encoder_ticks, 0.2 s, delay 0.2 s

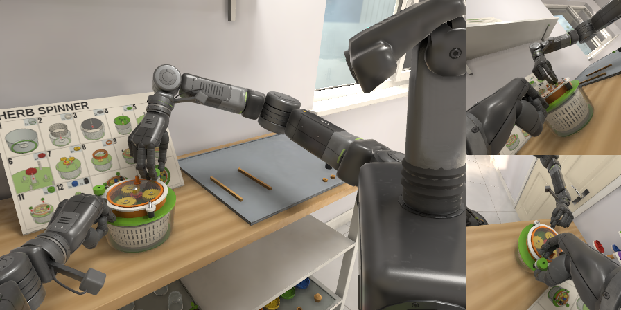R joints 113 37 -85 65 127 -87 -59, 574 -174 131, 0 0 -100, -4 100 0, 31, tips 15 23 124, 24 70 125, 7 70 126, -10 40 66, -22 39 59. L joints 103 38 -102 85 14 33 75, 579 -8 96, 15 -75 -64, -12 63 -77, 0, tips 21 -44 80, 17 -51 125, 6 -44 74, -10 -40 66, -22 -39 60. Torso joints 176. Base. Camera 182 385 467, 30 -86 -40, -94 -34 2
3329,2467,1076,2791,3489,1062,1371,31,15,23,124,24,70,125,7,70,126,-10,40,66,-22,39,59,3217,2480,886,3012,2205,2428,2903,0,21,-44,80,17,-51,125,6,-44,74,-10,-40,66,-22,-39,60,176,0,0,2048

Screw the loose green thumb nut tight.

3333,2385,1055,2650,3542,920,1150,32,14,24,124,24,70,126,6,71,125,-10,40,65,-21,39,59,3214,2478,884,3012,2203,2427,2901,0,21,-44,80,17,-51,124,6,-43,74,-10,-41,67,-22,-39,59,175,0,0,2048
